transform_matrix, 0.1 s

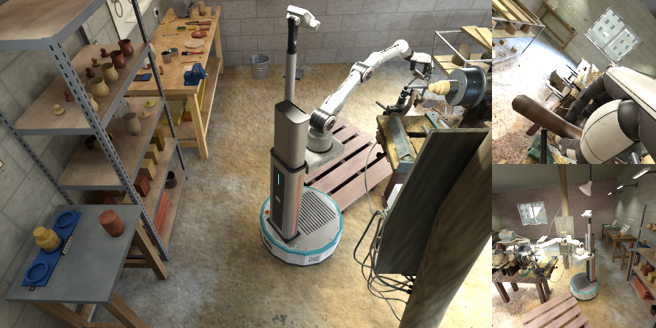R 967 21 272, 25 -24 -94, 84 -42 33, 26, tips 22 38 177, 30 86 178, 6 86 177, -18 81 172, -39 84 155. Base. Camera -969 -939 1387, 34 60 -72, 84 -53 -5
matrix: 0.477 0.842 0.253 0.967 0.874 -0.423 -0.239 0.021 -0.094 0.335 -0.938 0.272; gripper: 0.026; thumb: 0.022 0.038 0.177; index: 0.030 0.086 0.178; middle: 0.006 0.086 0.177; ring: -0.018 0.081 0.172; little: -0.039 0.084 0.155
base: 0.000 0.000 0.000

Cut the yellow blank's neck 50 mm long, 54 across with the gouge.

matrix: 0.478 0.842 0.250 0.966 0.873 -0.424 -0.243 0.016 -0.098 0.335 -0.937 0.272; gripper: 0.011; thumb: 0.017 0.066 0.169; index: 0.029 0.070 0.172; middle: 0.006 0.077 0.174; ring: -0.017 0.078 0.171
